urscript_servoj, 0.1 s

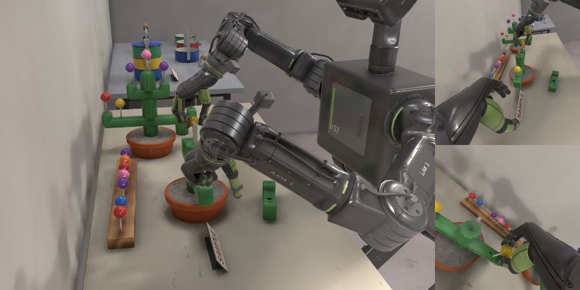R joints 124 51 -103 123 79 -86 79, 443 -193 213, -1 -5 -100, 99 -14 0, 21, tips 15 27 124, 25 61 126, 6 65 125, -10 42 61, -21 41 54. L joints 79 39 -48 74 110 -99 -18, 490 178 221, -37 -17 -91, -40 92 -1, 58, tips 15 -10 125, 24 -84 126, 6 -83 125, -10 -40 66, -21 -40 59. Torso joints 285. Base. Camera 754 917 640, -30 -87 -40, -95 32 0
servoj([2.1685, 0.8839, -1.7976, 2.1541, 1.3705, -1.4956, 1.3777]) # right
rq_move(199) # right
set_thumb([0.015, 0.027, 0.124]) # right
set_index([0.025, 0.061, 0.126]) # right
set_middle([0.006, 0.065, 0.125]) # right
set_ring([-0.010, 0.042, 0.061]) # right
set_little([-0.021, 0.041, 0.054]) # right
servoj([1.3875, 0.6853, -0.8371, 1.2910, 1.9285, -1.7215, -0.3079]) # left
rq_move(101) # left
set_thumb([0.015, -0.010, 0.125]) # left
set_index([0.024, -0.084, 0.126]) # left
set_middle([0.006, -0.083, 0.125]) # left
set_ring([-0.010, -0.040, 0.066]) # left
set_little([-0.021, -0.040, 0.059]) # left
set_torso([0.285])
set_base([0.000, 0.000, 0.0000])

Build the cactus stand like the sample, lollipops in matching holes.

servoj([2.1460, 0.8724, -1.8065, 2.1667, 1.3128, -1.4733, 1.4186]) # right
rq_move(240) # right
set_thumb([0.016, 0.034, 0.123]) # right
set_index([0.023, 0.057, 0.125]) # right
set_middle([0.006, 0.064, 0.124]) # right
set_middle([0.006, -0.084, 0.125]) # left
set_base([0.000, 0.000, 0.0002])
